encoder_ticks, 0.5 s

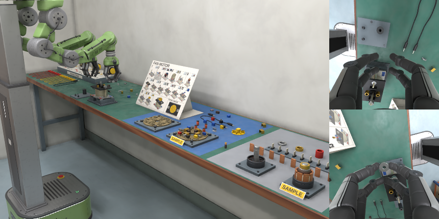R joints -8 -33 84 60 120 146 -39, 437 -152 164, 0 -1 -100, -98 22 0, 16, tips 19 -16 147, 18 16 146, -18 6 143, -18 -6 143. L joints -11 -35 91 52 51 -136 -111, 437 128 151, 0 0 -100, 99 13 0, 23, tips 19 19 146, 18 -20 146, -18 -19 146, -18 19 146. Torso joints 748. Base. Camera -642 -2010 641, 60 74 -30, 78 -63 -2
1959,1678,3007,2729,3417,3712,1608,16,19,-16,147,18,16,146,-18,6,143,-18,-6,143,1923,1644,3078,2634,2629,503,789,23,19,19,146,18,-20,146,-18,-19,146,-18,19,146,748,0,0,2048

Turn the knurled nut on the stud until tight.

1723,1792,2956,2683,3397,3750,1715,2,19,-4,142,14,-2,139,-18,1,141,-18,-1,140,2167,1723,2989,2611,2580,563,714,23,19,19,146,18,-20,146,-18,-19,146,-18,19,146,748,0,0,2048
